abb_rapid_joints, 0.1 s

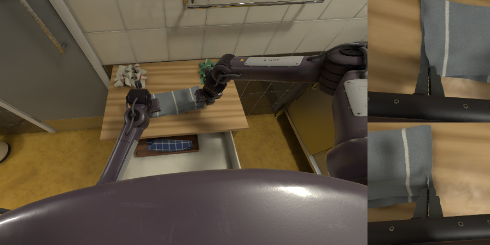R joints 84 35 -112 87 -50 -16 131, 565 -157 160, 30 6 -95, 14 -99 -2, 2. L joints 7 3 -23 97 16 -85 14, 526 109 160, 31 -1 -95, 11 -99 4, 2. Torso joints 769. Base. Camera 120 -8 786, 47 -5 -88, -11 -99 0
T_ROB_R: MoveAbsJ [83.6,35.0,-112.0,87.0,-49.9,-15.6,131.5], vmax, fine, tool0;
T_ROB_R: g_MoveTo 1.9;
T_ROB_L: MoveAbsJ [7.2,3.1,-23.1,97.3,16.1,-85.5,13.7], vmax, fine, tool0;
T_ROB_L: g_MoveTo 1.9;
Set_torso [769.1];
Set_base [0.0,0.0,0.0];

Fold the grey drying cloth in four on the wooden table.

T_ROB_R: MoveAbsJ [83.6,34.0,-113.9,86.1,-48.5,-15.4,131.8], vmax, fine, tool0;
T_ROB_R: g_MoveTo 3.0;
T_ROB_L: MoveAbsJ [6.8,2.8,-22.9,96.0,15.9,-84.5,13.6], vmax, fine, tool0;
T_ROB_L: g_MoveTo 2.9;
